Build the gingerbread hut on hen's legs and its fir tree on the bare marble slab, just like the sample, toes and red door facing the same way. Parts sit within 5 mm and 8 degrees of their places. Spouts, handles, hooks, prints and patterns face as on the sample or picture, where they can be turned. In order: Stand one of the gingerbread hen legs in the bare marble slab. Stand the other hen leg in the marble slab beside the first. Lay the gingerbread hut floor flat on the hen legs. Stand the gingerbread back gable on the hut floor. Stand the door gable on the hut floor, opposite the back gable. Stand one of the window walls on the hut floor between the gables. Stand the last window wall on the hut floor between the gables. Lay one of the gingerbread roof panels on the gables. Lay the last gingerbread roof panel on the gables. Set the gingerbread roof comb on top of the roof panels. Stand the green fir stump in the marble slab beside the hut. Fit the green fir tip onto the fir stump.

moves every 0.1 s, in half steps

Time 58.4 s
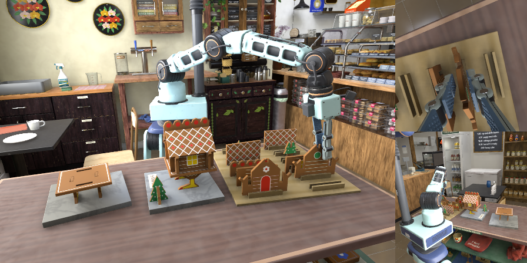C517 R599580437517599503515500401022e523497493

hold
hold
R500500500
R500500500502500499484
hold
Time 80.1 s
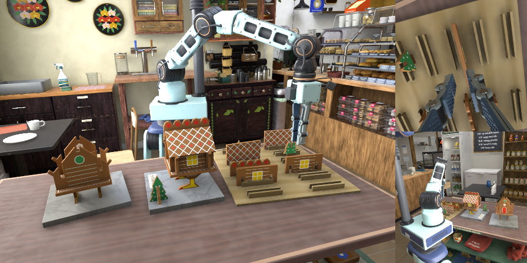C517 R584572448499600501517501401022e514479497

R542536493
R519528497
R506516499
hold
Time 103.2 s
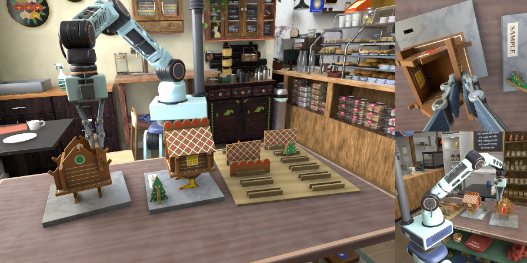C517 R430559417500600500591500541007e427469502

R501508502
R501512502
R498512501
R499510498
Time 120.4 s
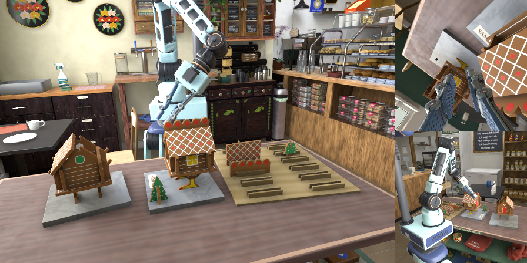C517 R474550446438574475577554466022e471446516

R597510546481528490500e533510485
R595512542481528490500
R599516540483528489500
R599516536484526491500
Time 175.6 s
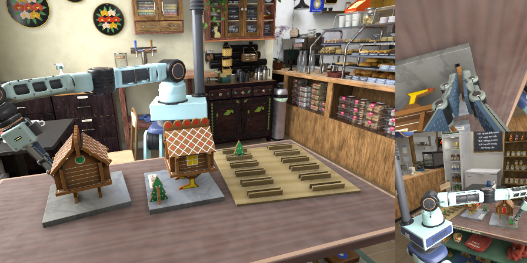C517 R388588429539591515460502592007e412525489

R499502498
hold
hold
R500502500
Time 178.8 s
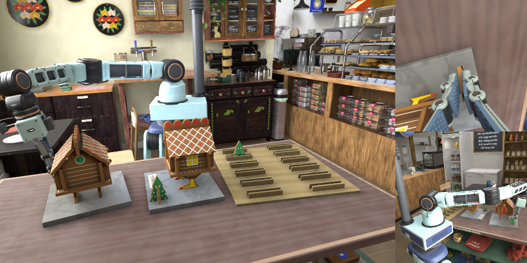C517 R388585428516598508459499591007e394517509

hold
hold
R499502498498502501500
R499506498
hold
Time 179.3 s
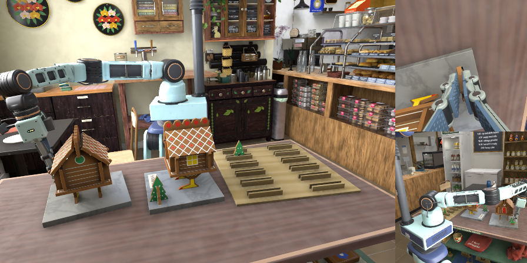C517 R388586428516598507460500592007e394517509

R500506500
R500506500
R500506500
R500504500
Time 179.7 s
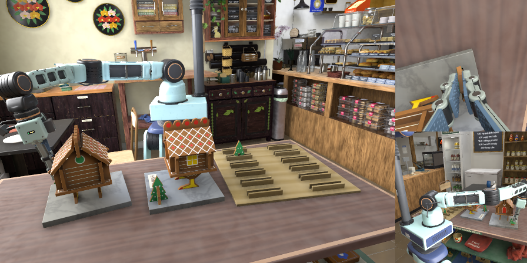C517 R388587428516598507460500592007e394518509

R500506500
R500510500
R500512500
R500512500
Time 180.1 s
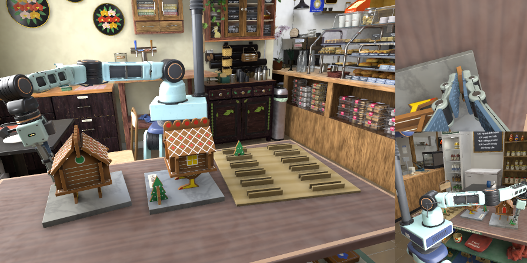C517 R388589428516598507460500592007e394519509

R500510500
R500510500
R500508500
hold
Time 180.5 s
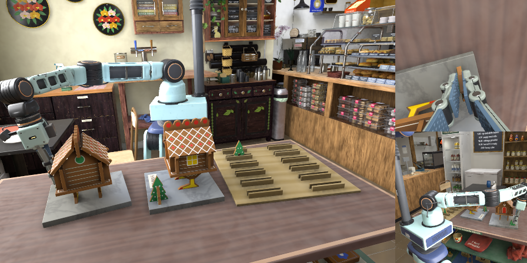C517 R388591428516598507460500592007e394520509

hold
hold
R500500500501500502515
hold
hold
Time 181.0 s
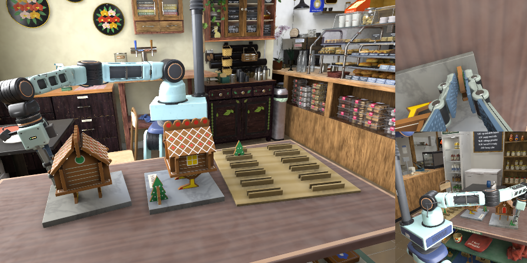C517 R388591428515599508460499592020e394520509

hold
hold
hold
R500492500
R500482500
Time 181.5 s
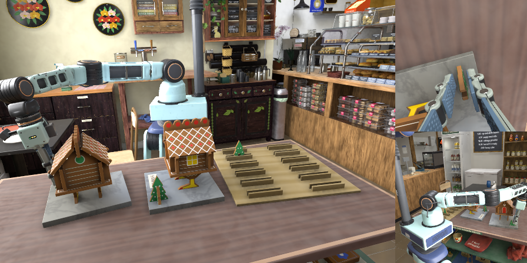C517 R388590428515599508460499592022e394519509

R500466500
R500454500
R509442509
R524434523
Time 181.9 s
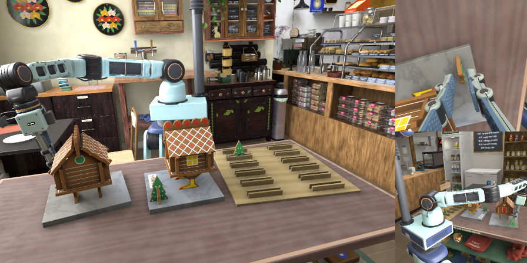C517 R390579429515599508460499592022e394514510

R542436541499502498500e475466554
R561448558499504498500e468468572
R570462571500506500500e468472576
R577472577502506499500e474474575
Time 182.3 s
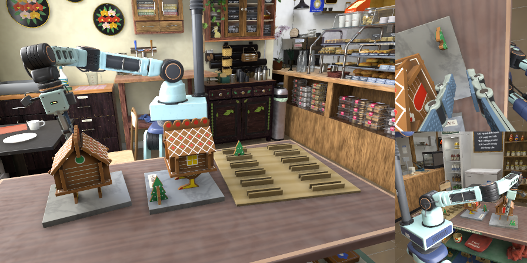C517 R400570440514599506462500593022e388506524

R579480576501504497500e480478565
R584484573503504496500e486478559
R587486565501506497500e492482545
R595490558501506497500e496484534
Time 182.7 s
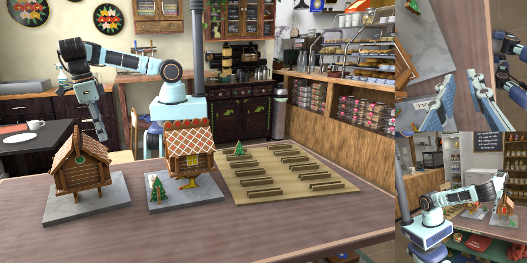C517 R420566457514599505467500594022e384501537

R598492552501506497500e501484518
R603496545503506496500e505482504
R606500536503506496500e510482488
R610500527501506497500e512482476
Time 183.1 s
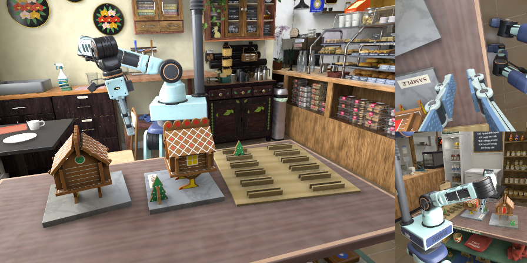C517 R442565467515599505471500596022e385496539

R610502518e518482461
R611504513501504497500e523482449
R612506510501506497500e529484439
R609506509502506499500e535480434
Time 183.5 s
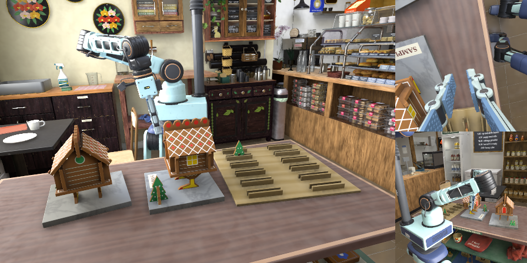C517 R466566470515599504474500597022e390492529

R609508509501506497500e539480434
R609506509499506498500e546480433
R608506508499506498500e553482429
R609506509499506498500e562480428
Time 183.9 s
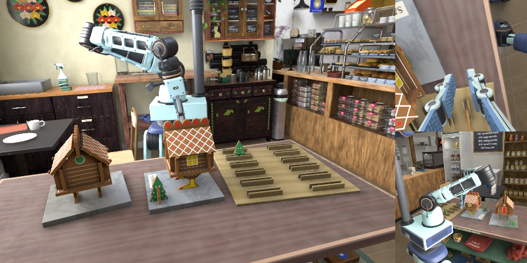C517 R489568472515599503479500598022e401487514

R609506509499506498500e567480430
R607506509499504498500e575482433
R608506508501504497500e580484434
R608508508501506497500e585488439
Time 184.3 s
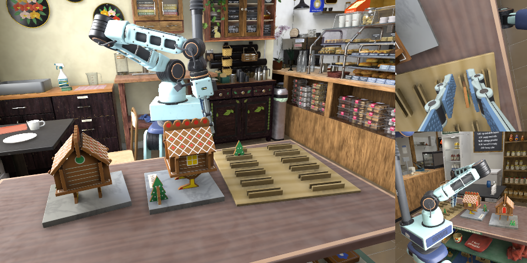C517 R513569474515599503482500598022e418482499

R607508509499506498500e590492443
R605510510500506500500e592494448
R592516507e584500457
R574526506499504498500e566506467
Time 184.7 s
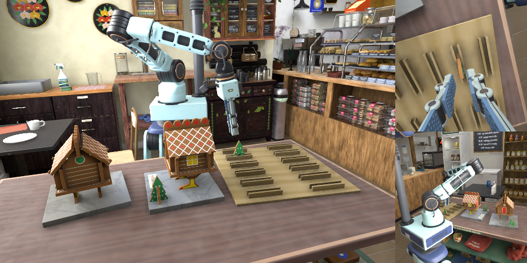C517 R534572476514599502486500599022e438481487

R546528505e542510477
R524526503
R504518500
hold
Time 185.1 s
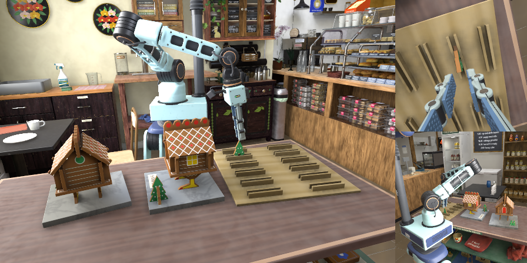C517 R539577477515599502487500599022e444483484

hold
R500500500
hold
R497502499
R492504498501496497500
R490512498
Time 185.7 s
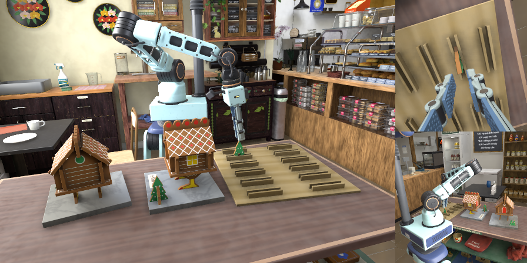C517 R538578477516599502486500599022e443483484

R493526499
R498532501500498500500
R500528500
R499518498
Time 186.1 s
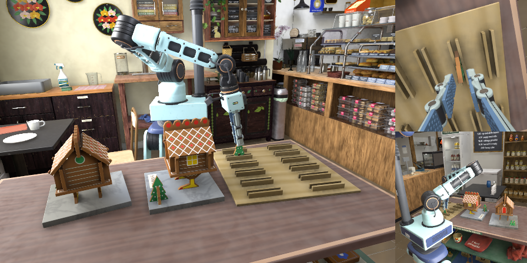C517 R537583477517599502484500599022e443486483

R500508500
hold
hold
hold
R500500500500500500484
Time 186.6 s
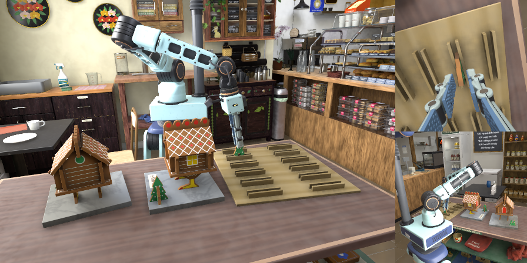C517 R537584477517599502484500599022e443486483

hold
hold
hold
hold
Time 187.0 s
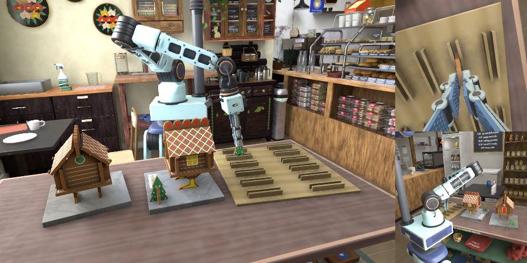C517 R537584477517599502484500599007e443486483

hold
R500494500
R500482500e496498502
R497468499e492492506
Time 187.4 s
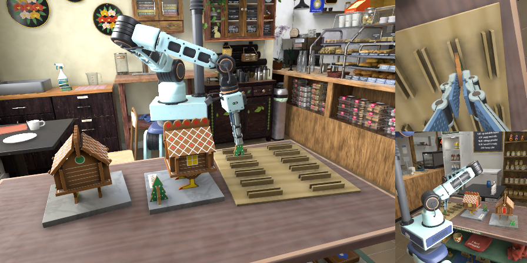C517 R537582477517599502484500599007e442486483

R495460498500502500500e489486513
R475456495500508500500e474478523
R445458491501514502500e451476535
R419466484501520502500e431478546
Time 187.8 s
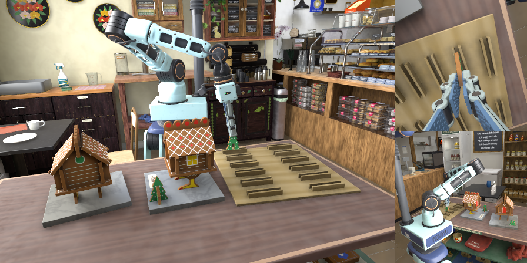C517 R529573475516599501492500600007e436481488

R402476482501524502500e421482556
R395484481501526502500e419486561
R394488480502526504500e426488565
R394490480502526504500e432490568
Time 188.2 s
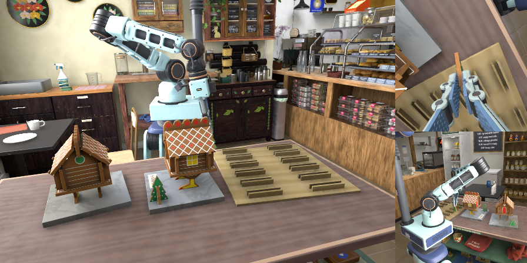C517 R506569471515599498511500599007e419478501

R394490480501526502500e438494570
R395490481501526502500e440496571
R394490480499526503500e449498570
R396490479499526503500e455498569
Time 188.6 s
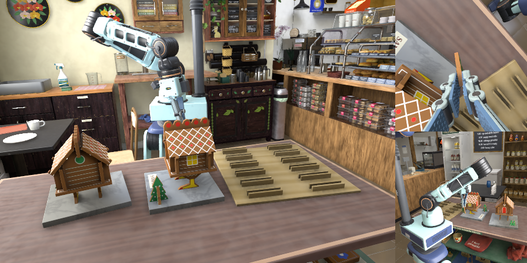C517 R484567466514599496530500595007e405477517

R394488480501528502500e461500566
R394488480501528502500e466502564
R395490481499526503500e471502561
R396488479499526503500e476502556
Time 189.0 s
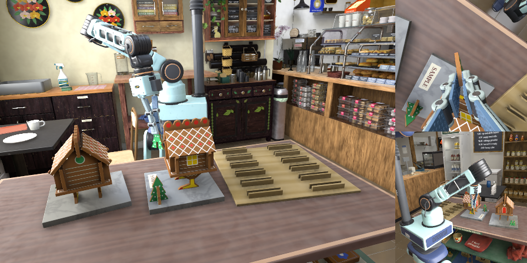C517 R461564462512599493549500587007e397478531

R395488477499526503500e481502549
R395490474500526500500e486504542
R396490472500526500500e488506533
R398488466498528501500e491506521
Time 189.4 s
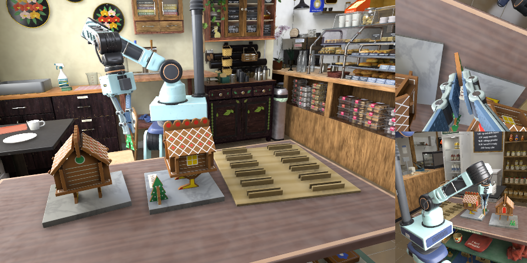C517 R438562456511599491565500576007e393480540

R398490462499528503500e492506511
R399490459498526501500e494510501
R403490454498526501500e496512493
R405490449498526501500e498512483
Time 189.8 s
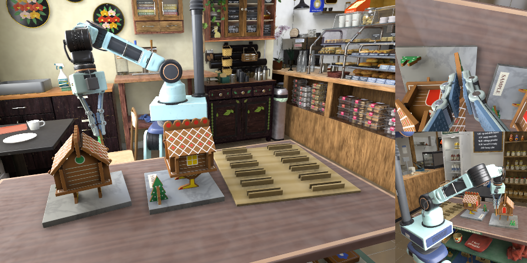C517 R417559446510599488579500561007e391482541

R406492444498526501500e499514473
R411498443498526501500e500518466
R413508444498524501500e500524462
R427522453498520501500e499528464
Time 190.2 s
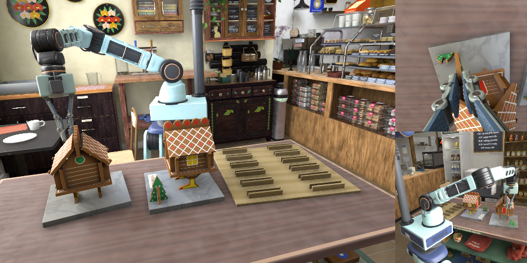C517 R398560435508599486589499546007e391487533

R449536464498516501500
R470538478496510502500
R487532489
R496518497
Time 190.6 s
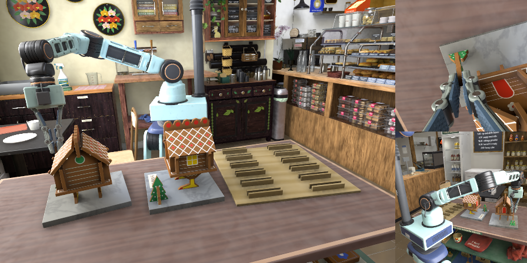C517 R392567430507598484592500540007e390492529

R502508499
hold
hold
hold
R500502500500502500500
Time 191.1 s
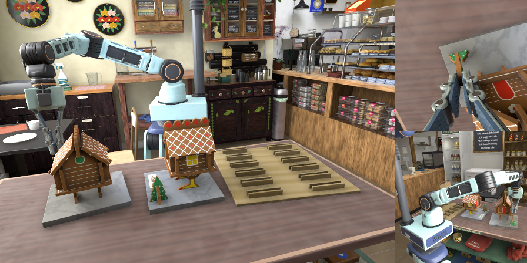C517 R392568430507598484592500540007e390492529

R498508501501502497500
R498522501
R500534500
R502530499
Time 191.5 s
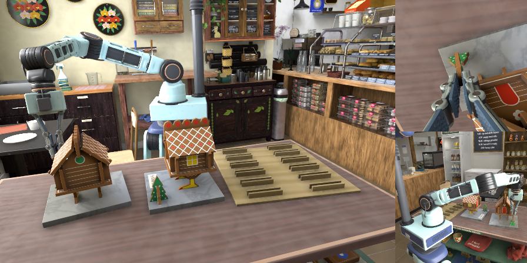C517 R392572430508598484592499539007e389494529

R500520500
hold
R500502500
hold
hold
